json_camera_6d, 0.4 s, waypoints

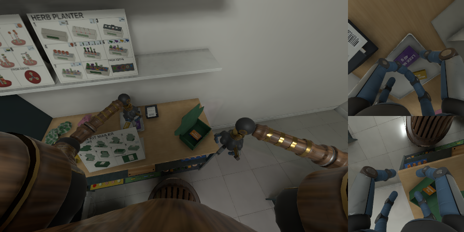R 332 208 775, 0 57 82, -64 -63 43, 80, tips 0 -50 179, 50 0 179, 0 50 179, -50 0 179. L -351 44 1050, 0 57 82, 31 78 -55, 104, tips 0 62 179, 8 0 164, 0 -62 179, -7 0 163. Base. Head 5 55. Camera 967, 0 -57 -82
{"right": {"position": [0.332, 0.208, 0.775], "rotation": [-0.765, 0.528, -0.368, -0.644, -0.630, 0.434], "gripper": 0.080, "thumb": [0.000, -0.050, 0.179], "index": [0.050, 0.000, 0.179], "middle": [0.000, 0.050, 0.179], "ring": [-0.050, 0.000, 0.179]}, "left": {"position": [-0.351, 0.044, 1.050], "rotation": [0.952, -0.251, 0.175, 0.306, 0.780, -0.546], "gripper": 0.104, "thumb": [0.000, 0.062, 0.179], "index": [0.008, 0.000, 0.164], "middle": [0.000, -0.062, 0.179], "ring": [-0.007, 0.000, 0.163]}, "base": [0.000, 0.000, 0.000], "head": [0.086, 0.959]}

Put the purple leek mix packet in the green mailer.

{"right": {"position": [0.332, 0.208, 0.775], "rotation": [-0.765, 0.528, -0.369, -0.644, -0.630, 0.434], "gripper": 0.079, "thumb": [0.000, -0.050, 0.178], "index": [0.050, 0.000, 0.179], "middle": [0.000, 0.050, 0.179], "ring": [-0.050, 0.000, 0.179]}, "left": {"position": [-0.350, 0.077, 1.096], "rotation": [0.952, -0.252, 0.173, 0.306, 0.783, -0.541], "gripper": 0.104, "thumb": [0.000, 0.062, 0.179], "index": [0.003, 0.000, 0.160], "middle": [0.000, -0.061, 0.179], "ring": [-0.002, 0.000, 0.160]}, "base": [0.000, 0.000, 0.000], "head": [0.085, 0.959]}
